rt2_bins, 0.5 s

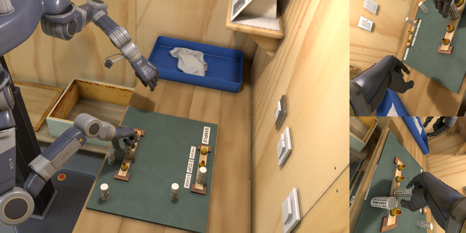R 406 -30 77, 36 -11 -93, 37 93 3, 23, tips 15 21 124, 15 73 126, 7 45 71, -10 40 66, -22 39 60. L 415 250 164, 18 27 -95, -84 54 0, 11, tips 15 -29 124, 15 -65 125, 7 -43 74, -9 -40 66, -22 -39 60. Base. Camera 624 -723 996, -6 70 -71, 98 18 10

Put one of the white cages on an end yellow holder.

0 127 134 147 128 127 128 198 128 128 128 128 128 128 128 127 129 128 128 128 128 128 128 128 128 128 128 128 128 226 128 128 128 128 128 128 128 128 128 128 128 128 128 128 128 128 128 128
